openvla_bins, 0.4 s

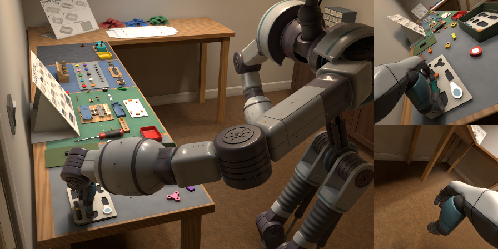R 279 279 2029, -3 89 46, -71 -34 62, 60, tips 21 18 153, 30 98 155, 6 98 154. L -312 260 1274, -3 90 44, 37 42 -83, 20, tips 24 -30 133, 25 -85 135, 8 -56 79. Base. Camera 1676, 2 -89 -45

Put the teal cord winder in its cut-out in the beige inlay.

128 128 128 128 128 128 129 128 128 128 128 128 128 128 128 128 127 129 130 128 128 128 10 128 128 128 128 128 128 128 128 128 128 128 128
